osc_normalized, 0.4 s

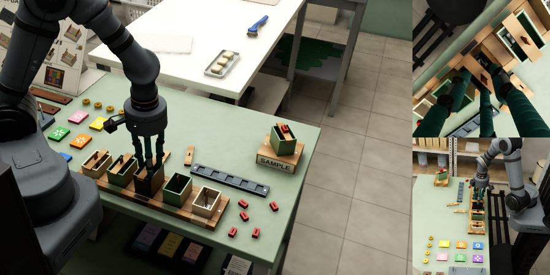R 340 -83 102, 1 1 -100, -2 100 1, 39. Base. Camera -326 -527 847, 71 31 -63, 42 -91 3

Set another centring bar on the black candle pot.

[0.012, 0.004, 0.119, 0.000, 0.000, 0.000, 0.36, 0.000, 0.000, 0.000]
